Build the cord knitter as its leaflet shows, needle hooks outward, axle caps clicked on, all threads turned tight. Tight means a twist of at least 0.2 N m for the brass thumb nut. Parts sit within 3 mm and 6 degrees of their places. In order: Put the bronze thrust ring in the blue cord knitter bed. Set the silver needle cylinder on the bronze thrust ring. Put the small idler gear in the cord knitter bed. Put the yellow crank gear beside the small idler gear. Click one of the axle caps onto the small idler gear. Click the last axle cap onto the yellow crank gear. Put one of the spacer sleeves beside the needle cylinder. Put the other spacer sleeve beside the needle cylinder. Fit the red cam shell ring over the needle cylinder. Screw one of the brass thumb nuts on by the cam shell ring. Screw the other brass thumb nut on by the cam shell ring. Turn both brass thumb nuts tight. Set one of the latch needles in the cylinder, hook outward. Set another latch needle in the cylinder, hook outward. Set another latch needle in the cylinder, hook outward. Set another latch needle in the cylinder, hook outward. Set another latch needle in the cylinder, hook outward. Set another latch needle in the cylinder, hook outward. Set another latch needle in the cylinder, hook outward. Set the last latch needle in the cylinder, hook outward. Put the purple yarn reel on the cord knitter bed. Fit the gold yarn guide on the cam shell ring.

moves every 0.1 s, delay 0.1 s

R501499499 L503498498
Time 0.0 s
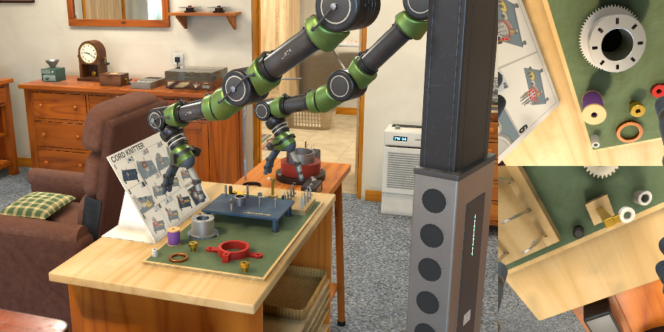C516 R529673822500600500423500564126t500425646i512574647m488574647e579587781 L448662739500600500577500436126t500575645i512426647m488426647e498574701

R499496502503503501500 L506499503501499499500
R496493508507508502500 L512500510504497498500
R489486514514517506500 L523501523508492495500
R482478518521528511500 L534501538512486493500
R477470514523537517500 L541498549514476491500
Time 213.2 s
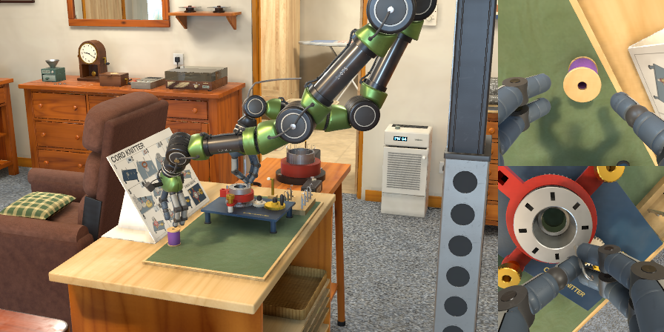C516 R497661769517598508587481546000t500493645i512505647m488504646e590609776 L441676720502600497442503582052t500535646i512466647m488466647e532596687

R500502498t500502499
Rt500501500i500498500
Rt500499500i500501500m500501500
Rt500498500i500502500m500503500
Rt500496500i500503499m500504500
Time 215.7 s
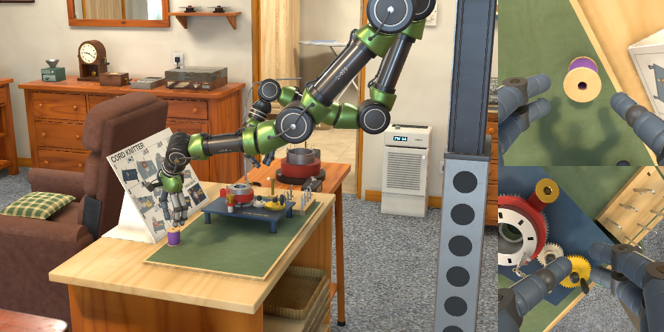C516 R511651781516598507587482546014t500484645i512515647m488515646e599613779 L441676720502600497442503582052t500535646i512466647m488466647e532596687

R554542549499501500500
R551540547499501500500
R547538543499501500500
R536534532
R525529521
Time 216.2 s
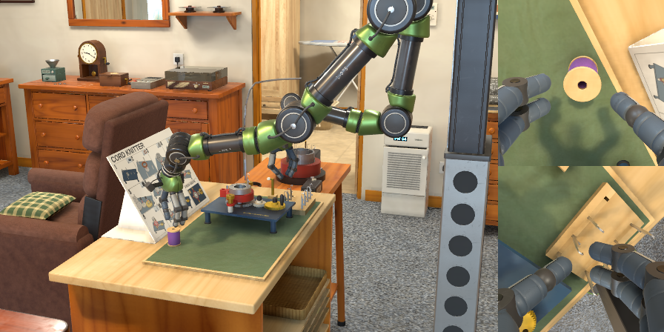C516 R530667799516599504588484545014t500484645i512515647m488515646e618616779 L441676720502600497442503582052t500535646i512466647m488466647e532596687

R513520511
hold
hold
hold
hold
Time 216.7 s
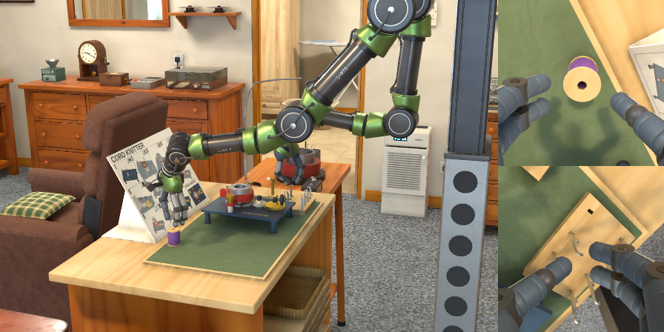C516 R535673803516599504588483545014t500484645i512515647m488515646e622617779 L441676720502600497442503582052t500535646i512466647m488466647e531596687

hold
R502505500
R502511500
R502517500
R501519500
R501518500
R501516500
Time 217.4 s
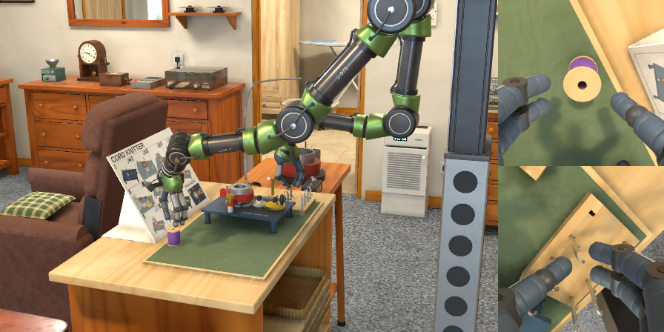C516 R535678803517599505588483545014t500484645i512515647m488515646e623617779 L441676720502600497442503582052t500535646i512466647m488466647e532596687

R501512500
R501508500
hold
hold
hold
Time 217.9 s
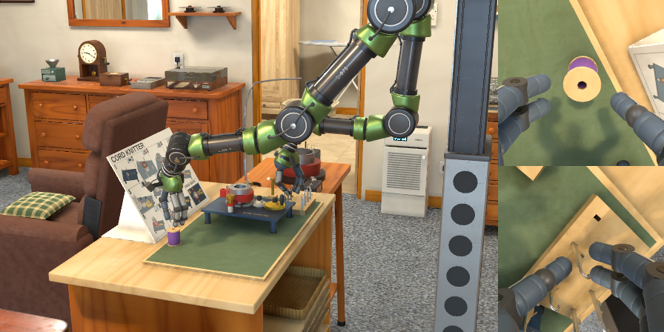C516 R535682803517599505588483545014t500484645i512515647m488515646e622616779 L441675720502600497442503582052t500535646i512466647m488466647e532596687

Rt500503500i500496500m500496500
Rt500504500i500495500
Rt500504500i500495500m500495500
Rt500504500i500495500m500495500
Rt500504500i500495500m500495500
Rt500504500i500495500m500495500
